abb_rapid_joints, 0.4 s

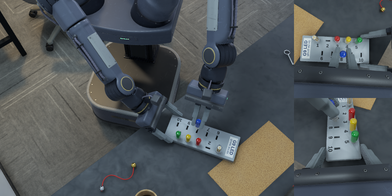R joints -35 76 5 64 39 23 97, 501 321 20, 9 74 -66, 99 -12 0, 84. L joints 27 19 -2 107 14 19 125, 496 395 79, 53 -8 -85, -16 -99 -1, 15. Torso joints 454. Camera 915 392 974, -45 -16 -88, -25 97 -5
T_ROB_R: MoveAbsJ [-34.7,75.9,5.3,64.3,38.7,23.4,97.2], vmax, fine, tool0;
T_ROB_R: g_MoveTo 83.5;
T_ROB_L: MoveAbsJ [27.0,19.3,-2.3,107.5,13.6,19.0,124.6], vmax, fine, tool0;
T_ROB_L: g_MoveTo 14.6;
Set_torso [454.1];

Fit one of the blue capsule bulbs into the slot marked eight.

T_ROB_R: MoveAbsJ [-34.7,75.8,5.3,64.3,38.7,23.4,97.3], vmax, fine, tool0;
T_ROB_R: g_MoveTo 73.7;
T_ROB_L: MoveAbsJ [27.1,21.1,-2.5,108.6,14.6,15.5,125.0], vmax, fine, tool0;
T_ROB_L: g_MoveTo 8.3;
